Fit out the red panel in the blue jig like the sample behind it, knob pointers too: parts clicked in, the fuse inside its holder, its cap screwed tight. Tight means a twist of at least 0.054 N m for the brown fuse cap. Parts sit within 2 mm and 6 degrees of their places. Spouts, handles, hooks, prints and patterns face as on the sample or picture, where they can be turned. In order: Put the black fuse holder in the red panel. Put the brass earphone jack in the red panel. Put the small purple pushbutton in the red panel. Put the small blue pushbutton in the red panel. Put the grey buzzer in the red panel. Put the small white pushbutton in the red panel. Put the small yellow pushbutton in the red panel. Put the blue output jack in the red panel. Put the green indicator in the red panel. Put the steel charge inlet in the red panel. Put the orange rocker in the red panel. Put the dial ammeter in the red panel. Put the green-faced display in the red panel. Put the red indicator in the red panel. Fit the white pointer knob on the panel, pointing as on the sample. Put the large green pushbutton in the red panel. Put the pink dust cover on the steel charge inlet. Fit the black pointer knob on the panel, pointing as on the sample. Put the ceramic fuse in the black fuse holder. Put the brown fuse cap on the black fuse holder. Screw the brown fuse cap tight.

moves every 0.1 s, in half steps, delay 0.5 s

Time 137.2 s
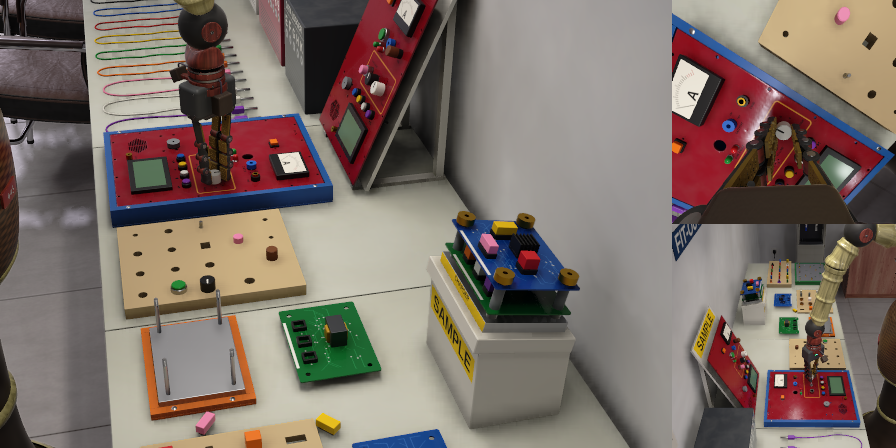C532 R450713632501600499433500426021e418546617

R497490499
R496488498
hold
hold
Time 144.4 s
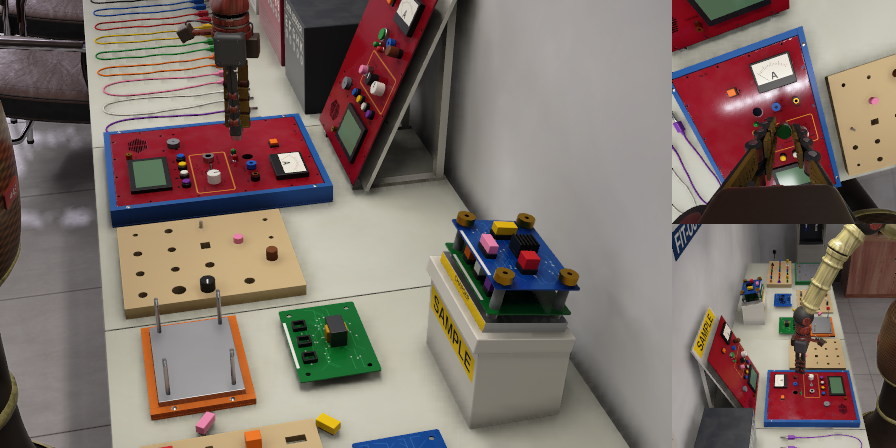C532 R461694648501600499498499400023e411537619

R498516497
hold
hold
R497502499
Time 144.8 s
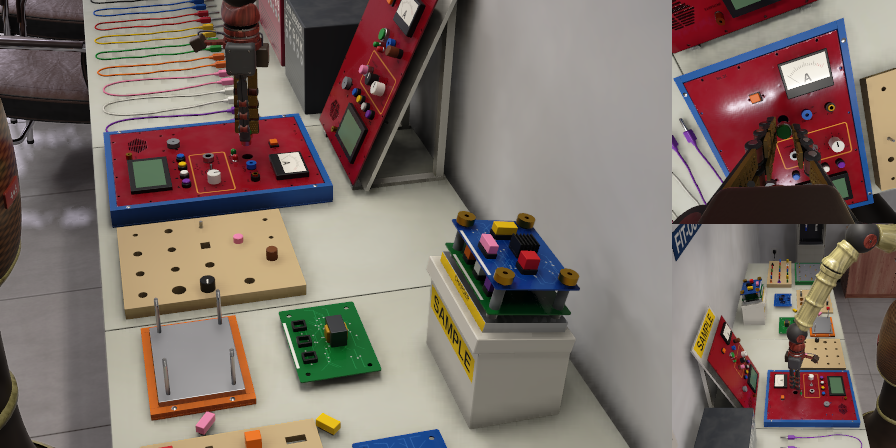C532 R463706657500600500498500400023e415548626

R500506500
R499508498
R499508498500500500500
R498514497
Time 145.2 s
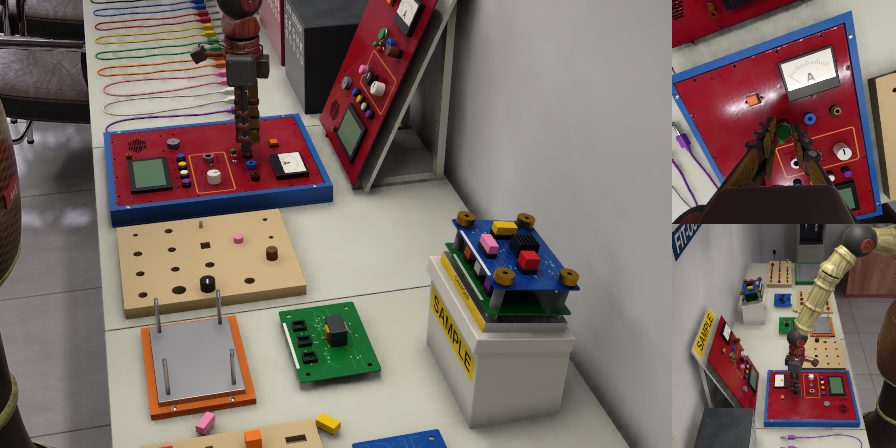C532 R463708657501600500498500400023e415550627

R498516497
R498510497
hold
hold
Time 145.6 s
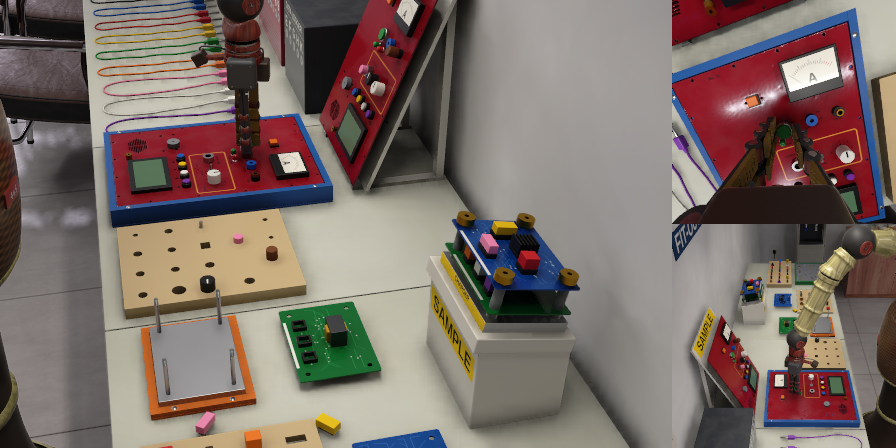C532 R463710658501600500498500400023e416551627

hold
R499506498
R499514498
R499524498
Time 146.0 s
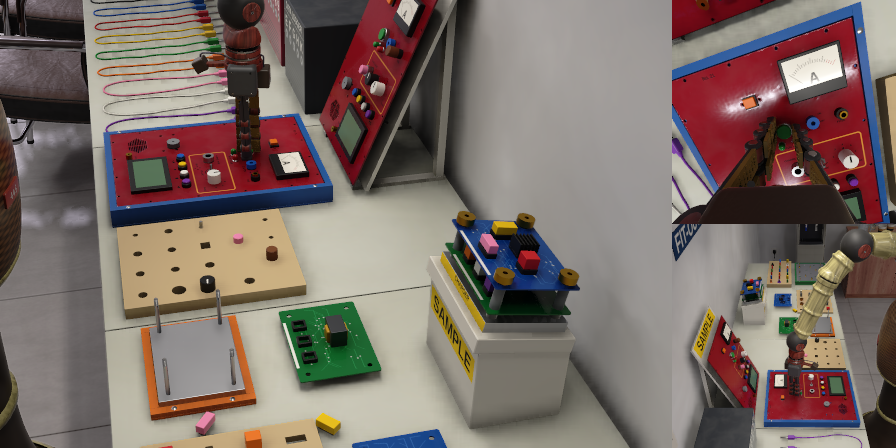C532 R463713657501600500498500400023e417554628

R499532498
R499534498
R499532498
R498520497
R496508498
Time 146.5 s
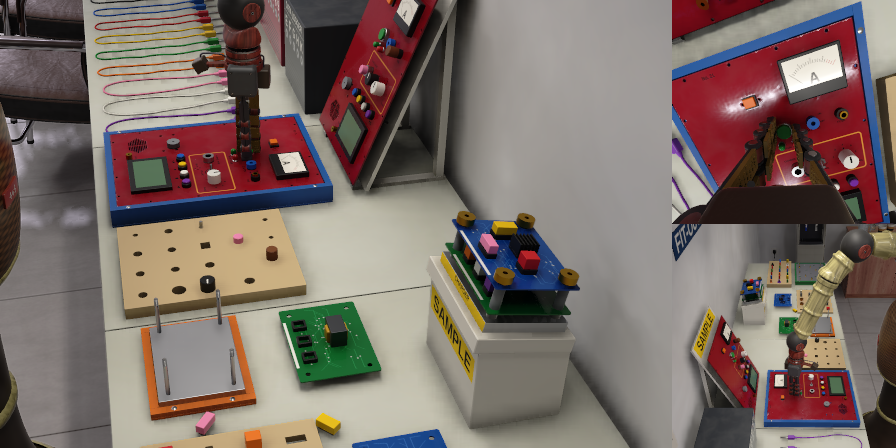C532 R463713657501600500498500400023e417555628

R496500498
R496494498
hold
R499492498
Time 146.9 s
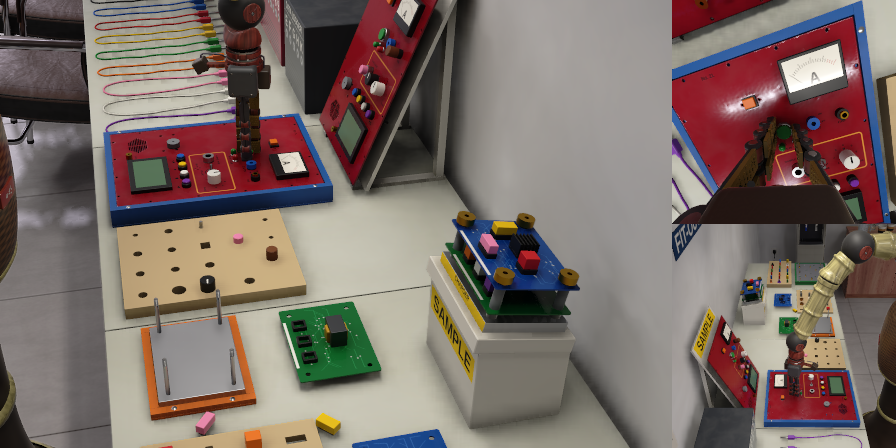C532 R463714657500600500498500400023e418556628

hold
hold
R499492498500500500510
R499492498500500500506
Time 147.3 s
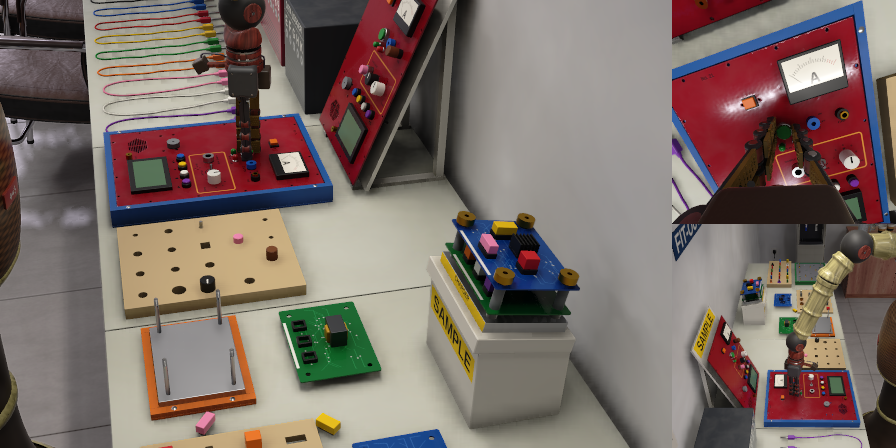C532 R463714657500600500498500400023e417555628

hold
hold
hold
R496494498
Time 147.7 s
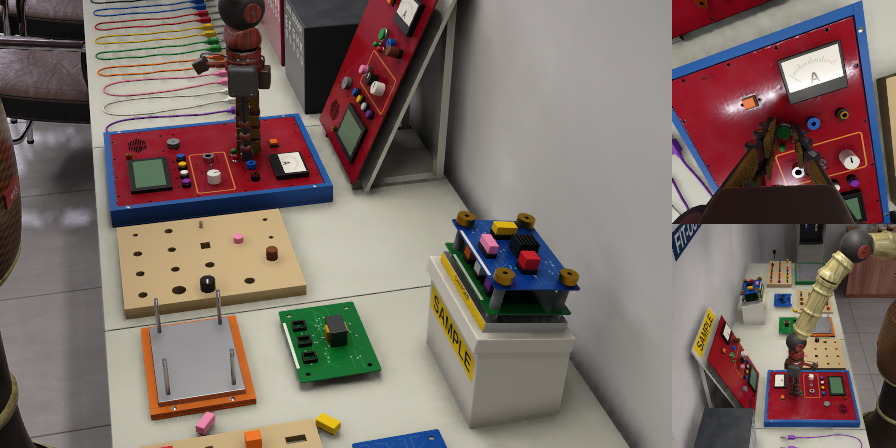C532 R463714657500600500498500400023e417555628

hold
hold
R499490498
R499474498
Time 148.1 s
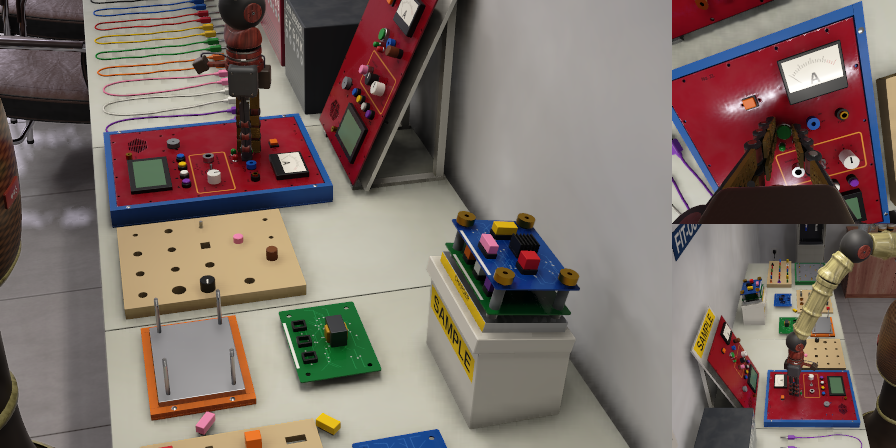C532 R463713658500600500497500400030e417554628

R498460482
R497454456
R498462429500500500494
R500480411
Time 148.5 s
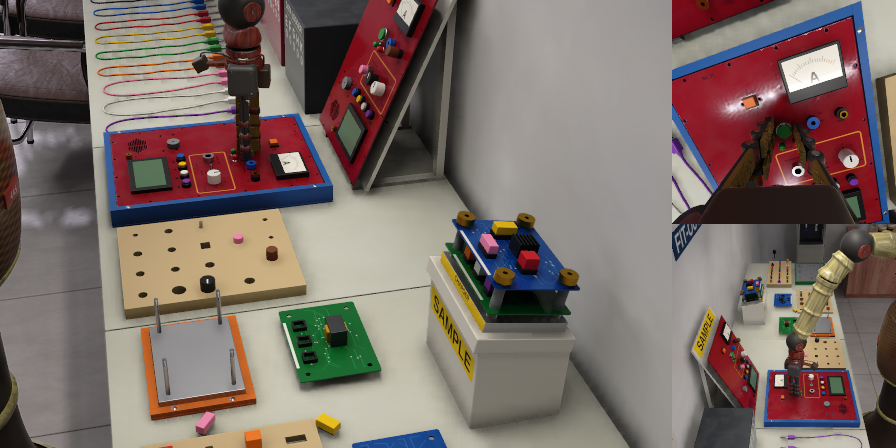C532 R463713657500600500498500400029e417554628

R499494402500500500500
R499498399
R498496400
R498498400
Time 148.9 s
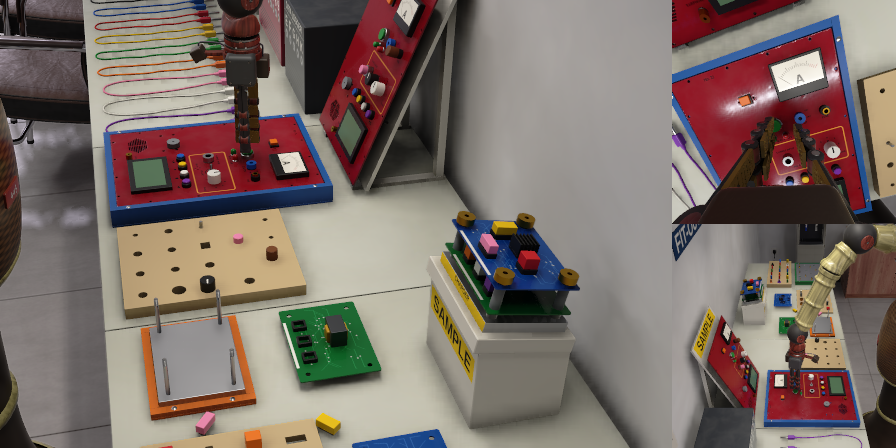C532 R463705652501600500498500400029e415548624

R501496401
R497496399
R498496400
R498498400
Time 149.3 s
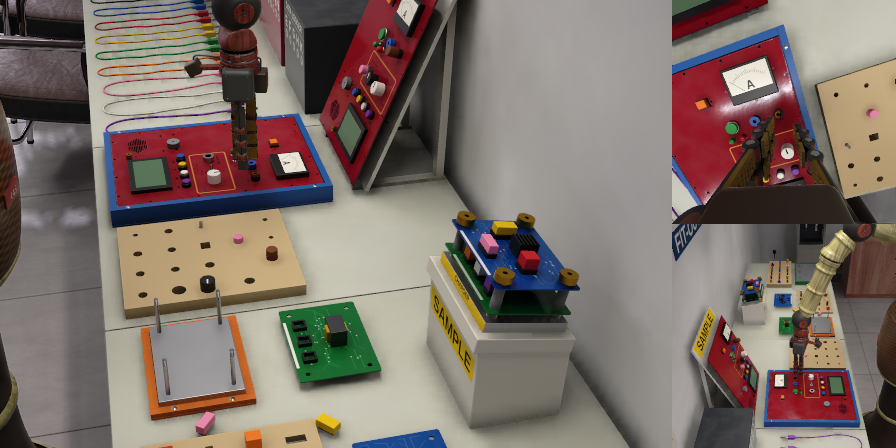C532 R463704627500600501498501400023e418542608

R500508411
R501522430
R499530455
R498528479
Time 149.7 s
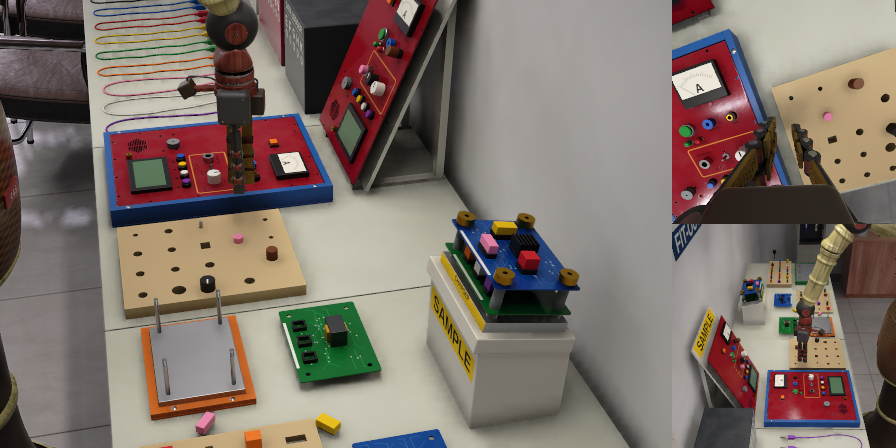C532 R464704606501600501498501400023e420540595

R497518495
R497506499
hold
hold
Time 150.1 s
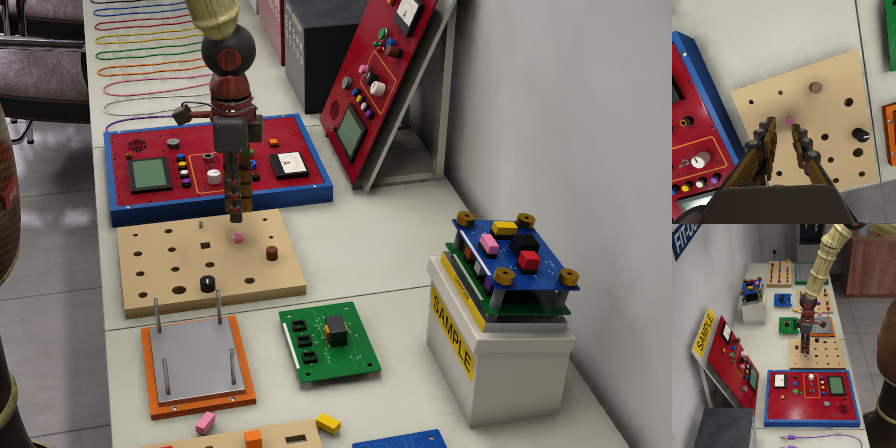C532 R464709590500600500498500400023e424543585

R498514497
R499530496500500500476
R498528497
R499514498
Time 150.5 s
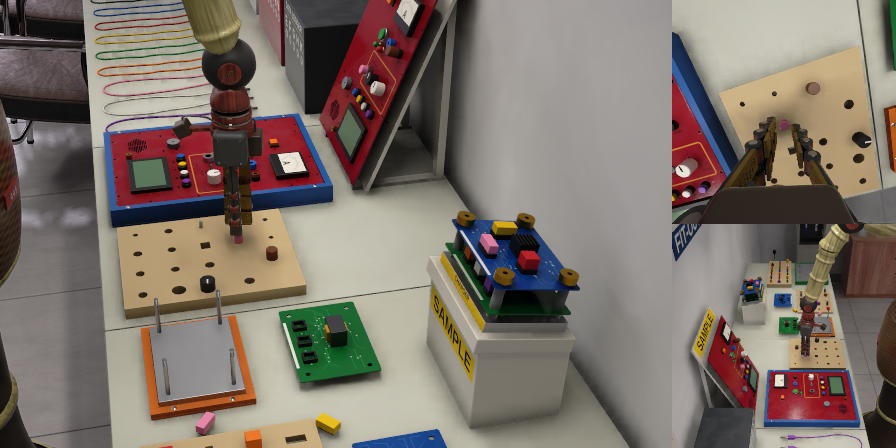C532 R464712590501600500498500400023e425545585

R496504498
hold
hold
hold
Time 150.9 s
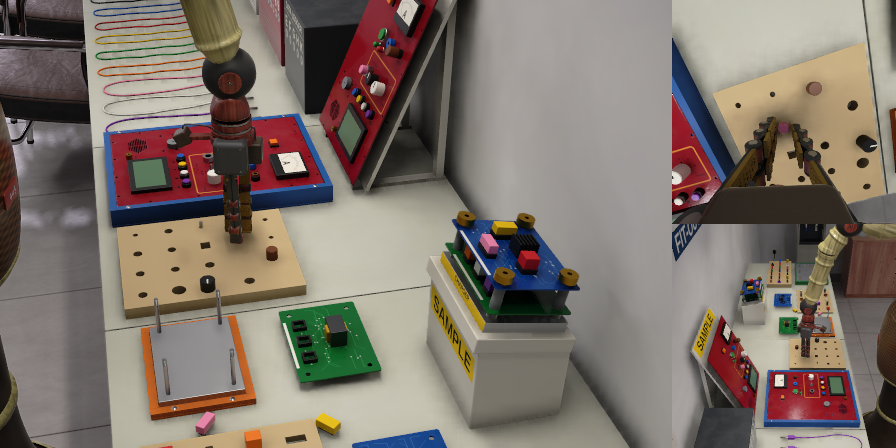C532 R465717589500600500498500400023e427550585

hold
hold
hold
R497478499
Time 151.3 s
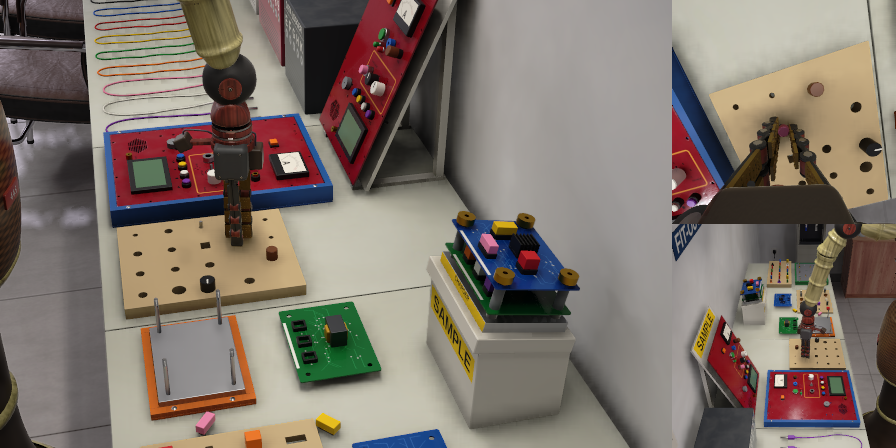C532 R464717589501600500498500400015e427550585

R497458502
R491440523
R482436548
R474452576500500500500
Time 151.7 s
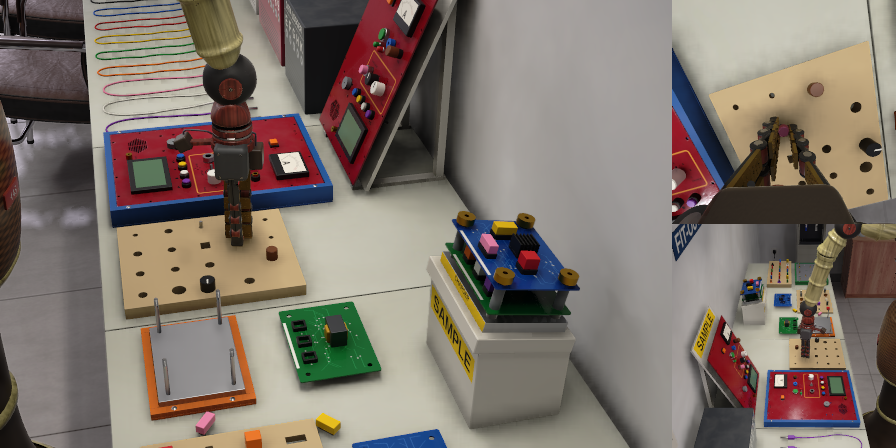C532 R464718589501600500498500400014e427550585

R470476595
R468492603
R468496603
R466498603
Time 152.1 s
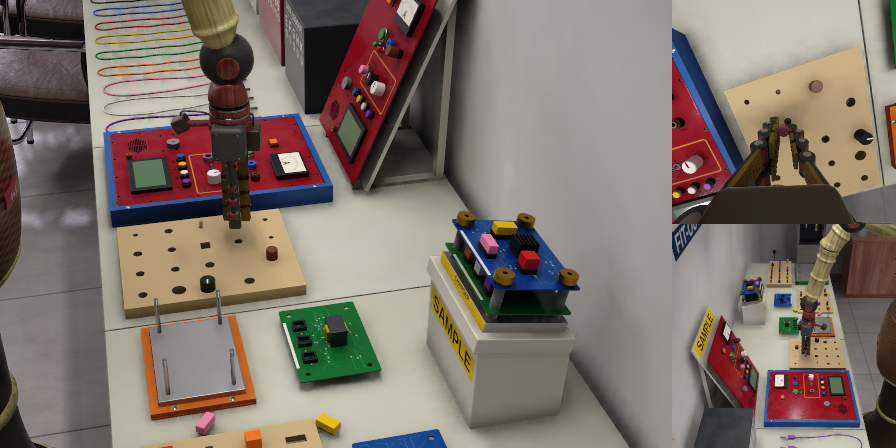C532 R463707595501600500498500400014e422541588

R466496603
R467496604
R466500603
R469504593
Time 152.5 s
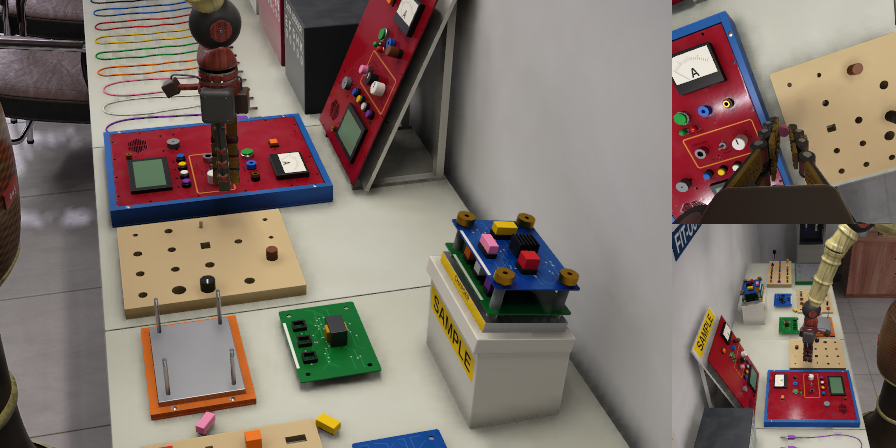C532 R456704617501600499498499400014e416538603

R475508577
R484514552
R491518526
R496512508
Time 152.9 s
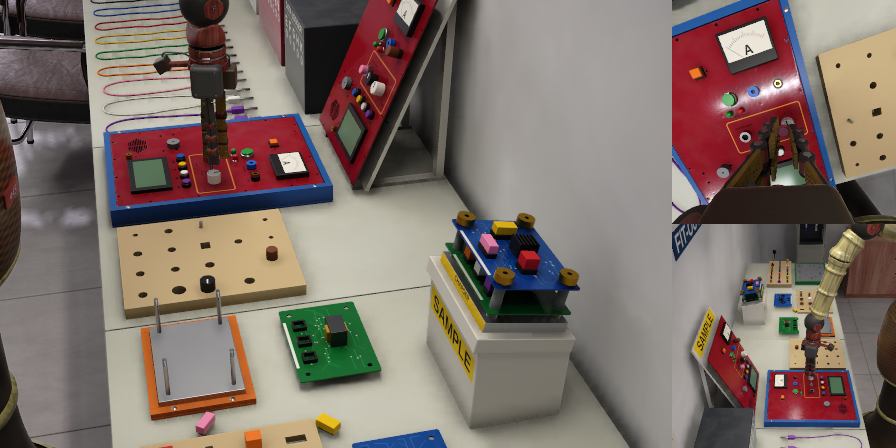C532 R448704640501600499498499400014e410539618

hold
hold
hold
R497500499
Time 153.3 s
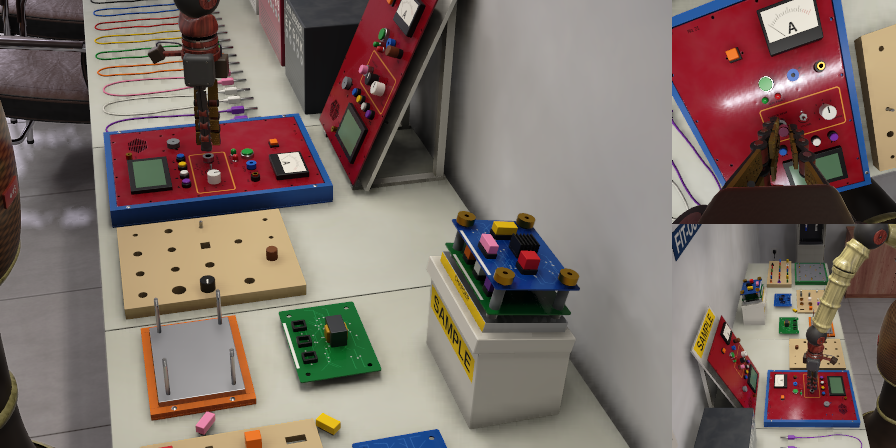C532 R445707652501600499498499400014e408543627

R499504498
R499510498
R499512498
hold
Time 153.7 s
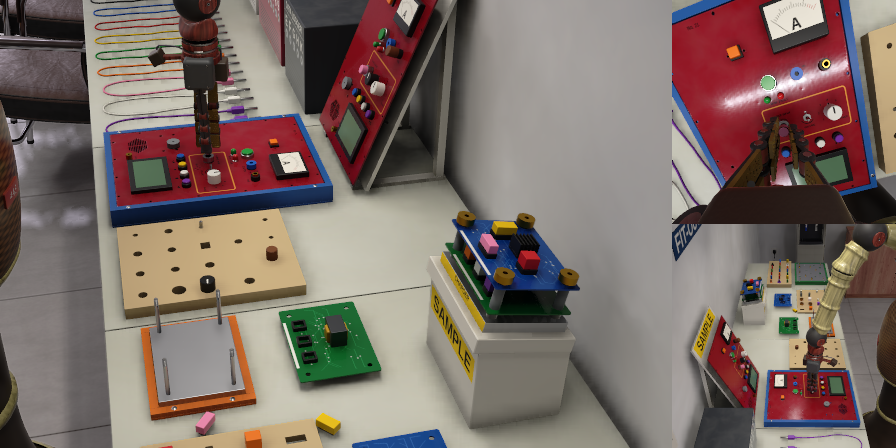C532 R445708653501600500498500400014e408544627

hold
hold
hold
R499506498
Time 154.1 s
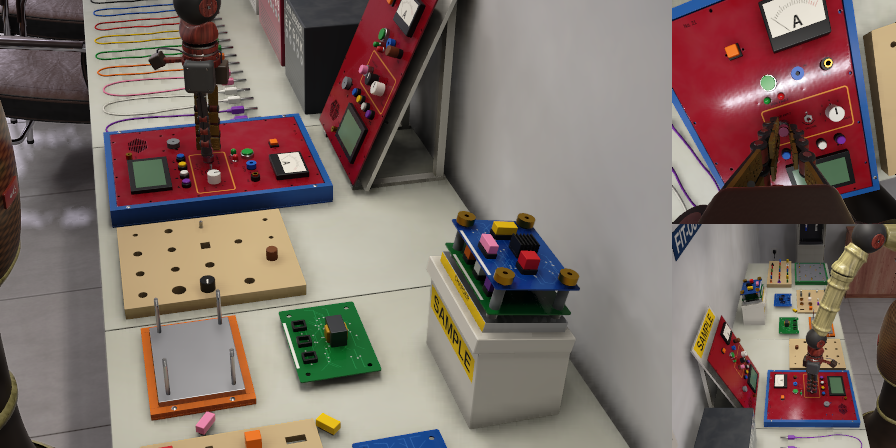C532 R445710653501600500497500400014e408545627

R499514498
R499522498
R498530497
R499532498
R499530498
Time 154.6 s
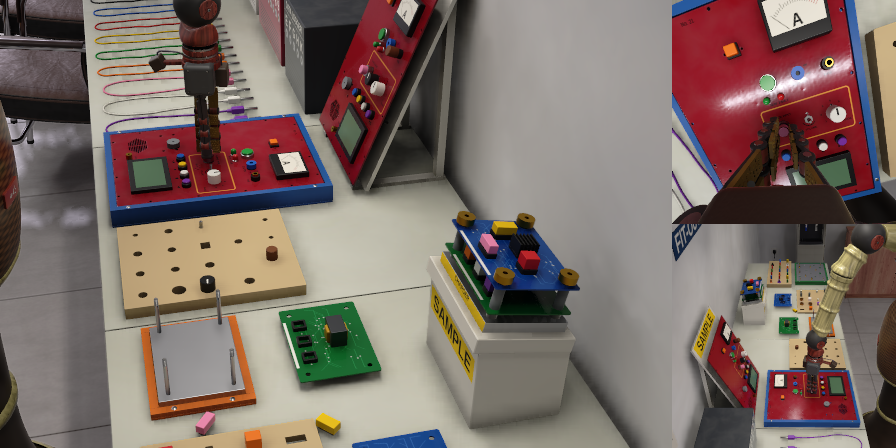C532 R445711653501600500498500400014e409546628

R499518498
R497506499
R497498499
R497494499
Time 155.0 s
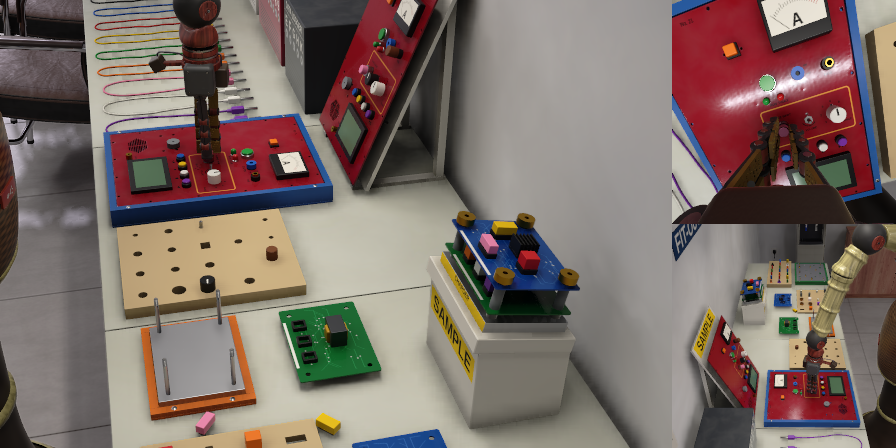C532 R445711653501600500498500400014e410547628

R497492499
hold
hold
R497492499500500500510
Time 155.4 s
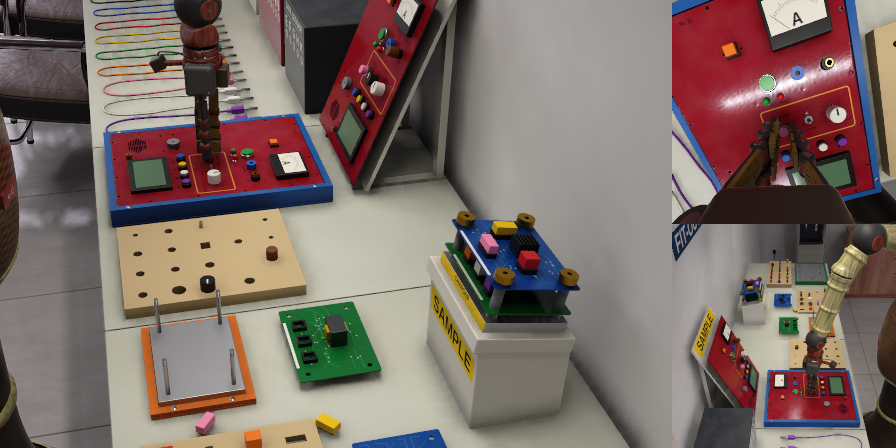C532 R445711653500600499497499400014e409547628

R497492499500500500507
hold
hold
hold
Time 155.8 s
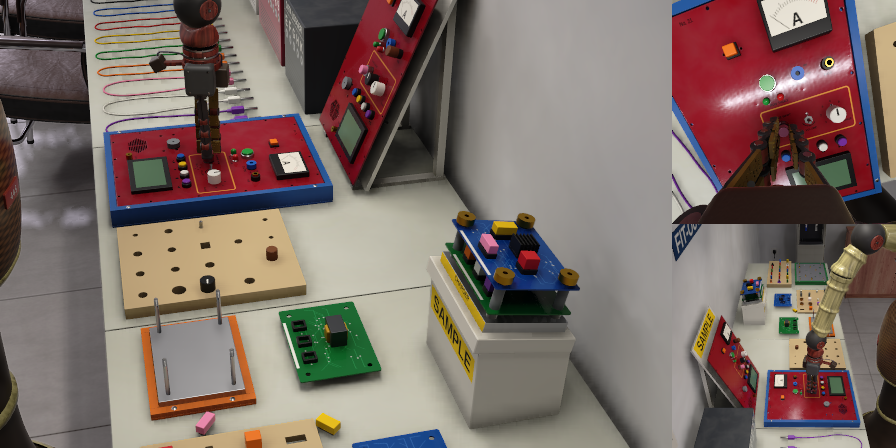C532 R445711653501600500497500400014e409546628

Re516502506
R499488496
R499472496
R500460478
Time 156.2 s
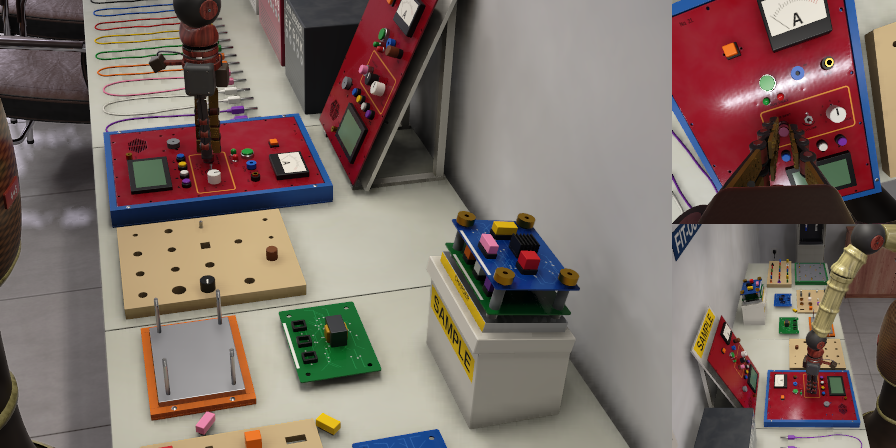C532 R445711653501600499498500400017e409546628

R502456446
R503466416500500500510
R509482400
R511496394
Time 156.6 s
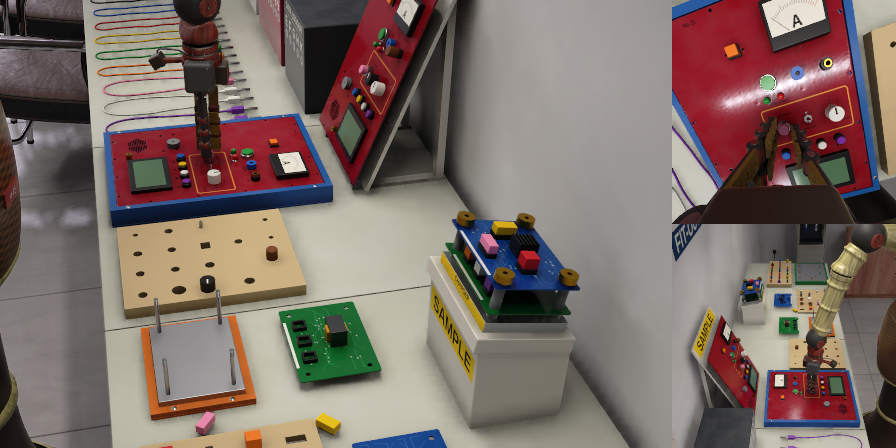C532 R445708653501600500497500400021e408543627

R511500394
R508498393
R509496392
R508496391
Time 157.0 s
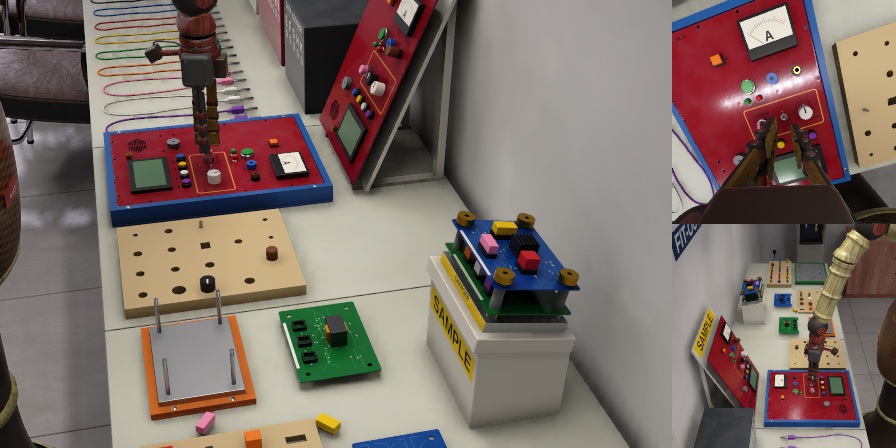C532 R446701640501600500498500400021e408537620

R508498391
R509498392
R509498392
R509498392
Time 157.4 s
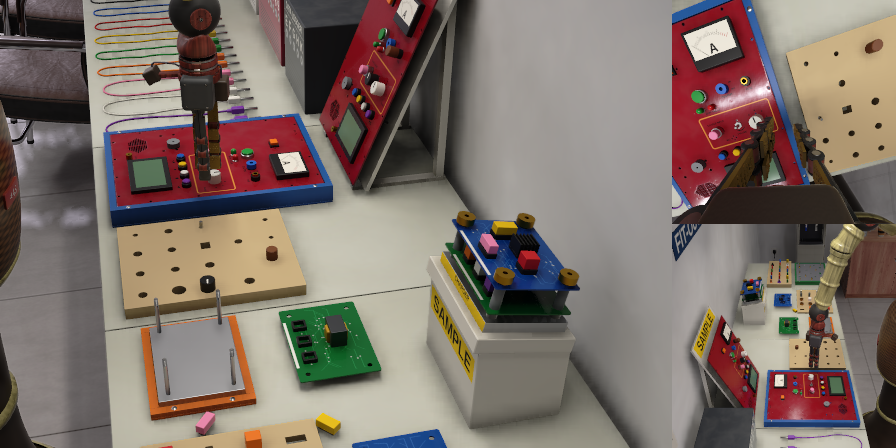C532 R449702613501600500498500400031e414534601

R508498391
R509498392
R509498392500500500500
R508512405
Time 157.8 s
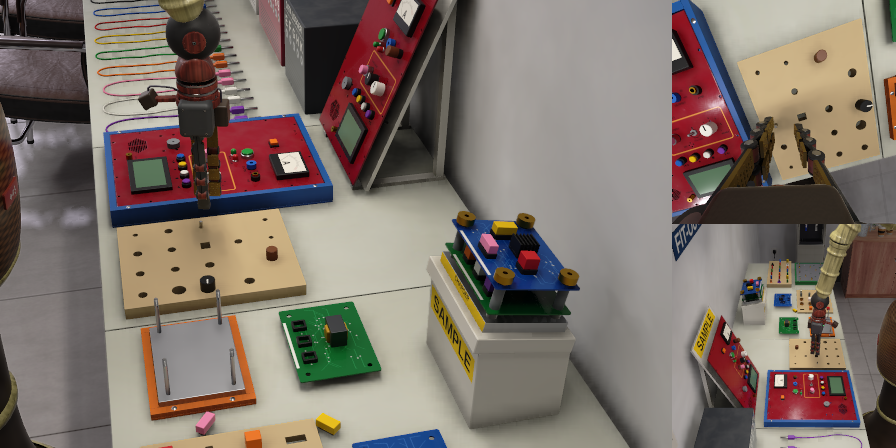C532 R452702590501600500498500400031e417534585

R507534428
R504544456
R504538481
R499524496
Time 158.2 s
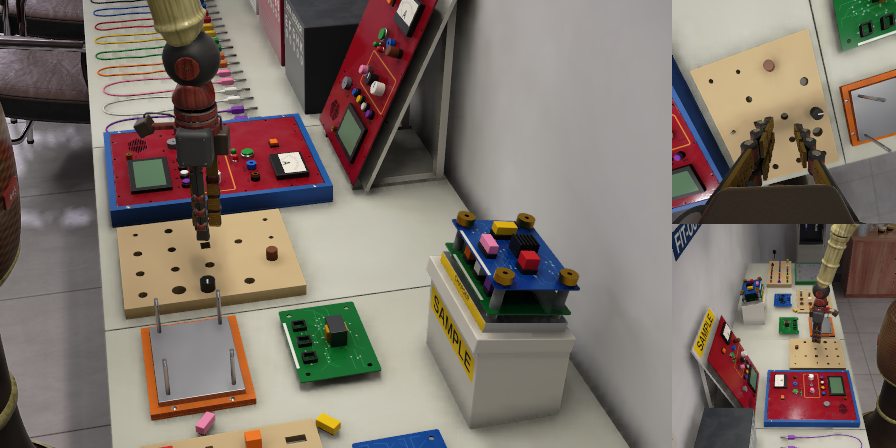C532 R454702569501600500498500400031e418534572

hold
hold
hold
hold
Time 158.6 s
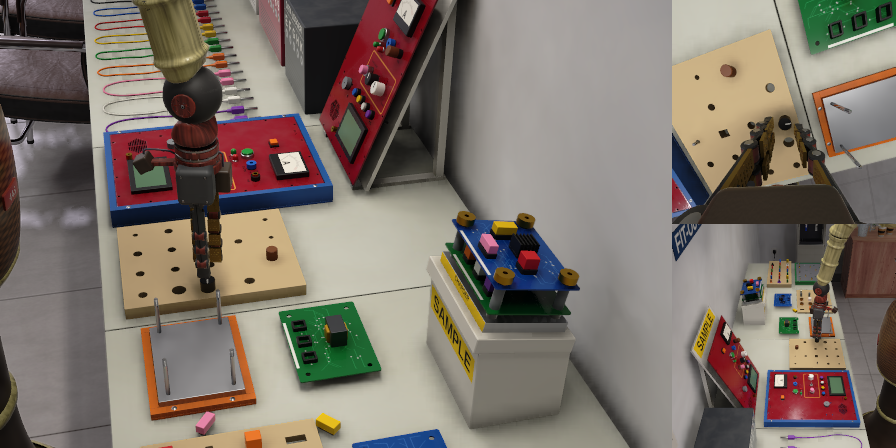C532 R455709555500600501497501400031e421540560

R500514500
R500528500500500500469
R497526502
R498514501
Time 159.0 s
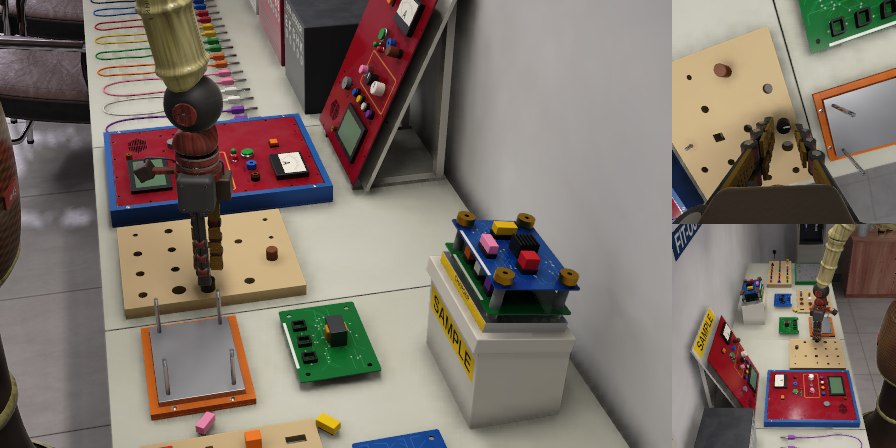C532 R455711555501600500497500400031e422543560

R497504499
hold
hold
hold
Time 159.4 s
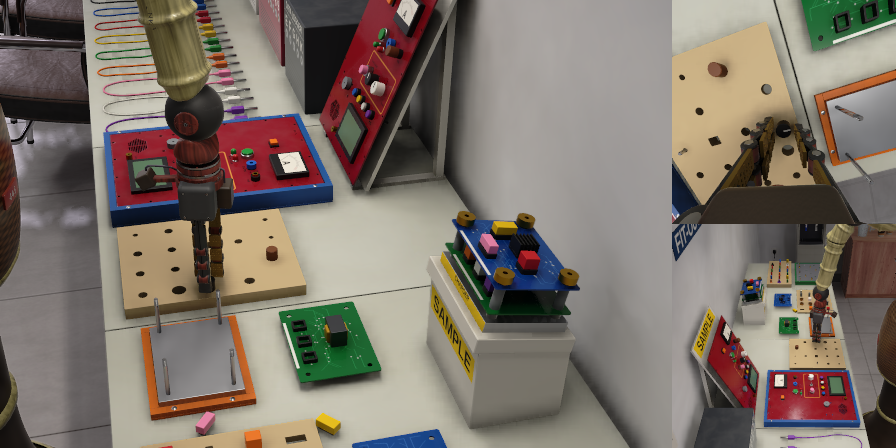C532 R455716555500600500497500400031e424546560

hold
hold
hold
R497480502499498498500
